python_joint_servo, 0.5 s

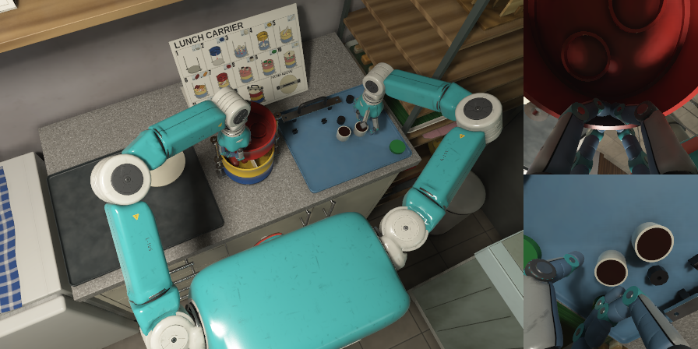R joints 99 84 -113 97 105 -68 23, 450 -458 68, 0 -4 -100, 100 4 0, 79, tips 0 -46 124, -17 0 78, 0 46 123, 11 0 102. L joints 125 28 -99 84 -51 75 -17, 421 -10 210, 1 -1 -100, 4 -100 1, 2, tips 0 7 121, 7 0 122, 0 -9 122, -8 0 122. Torso joints 467. Base. Camera -93 126 1156, 40 -17 -90, -38 -93 0
right.servo_j([1.730, 1.465, -1.964, 1.697, 1.836, -1.180, 0.405])
right.gripper.move(0.079)
right.move_thumb(0.000, -0.046, 0.124)
right.move_index(-0.017, 0.000, 0.078)
right.move_middle(0.000, 0.046, 0.123)
right.move_ring(0.011, 0.000, 0.102)
left.servo_j([2.185, 0.492, -1.730, 1.466, -0.897, 1.310, -0.294])
left.gripper.move(0.002)
left.move_thumb(0.000, 0.007, 0.121)
left.move_index(0.007, 0.000, 0.122)
left.move_middle(0.000, -0.009, 0.122)
left.move_ring(-0.008, 0.000, 0.122)
torso.move(0.467)
base.move(0.000, 0.000, 0.000)

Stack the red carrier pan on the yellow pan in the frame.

right.servo_j([1.731, 1.465, -1.964, 1.698, 1.835, -1.180, 0.406])
right.move_index(-0.018, 0.000, 0.079)
right.move_middle(0.000, 0.047, 0.123)
right.move_ring(0.014, 0.000, 0.099)
left.servo_j([2.156, 0.499, -1.740, 1.511, -0.931, 1.252, -0.286])
left.gripper.move(0.000)
left.move_thumb(-0.001, -0.020, 0.097)
left.move_index(-0.032, 0.000, 0.076)
left.move_middle(-0.001, 0.031, 0.074)
left.move_ring(0.033, 0.000, 0.074)
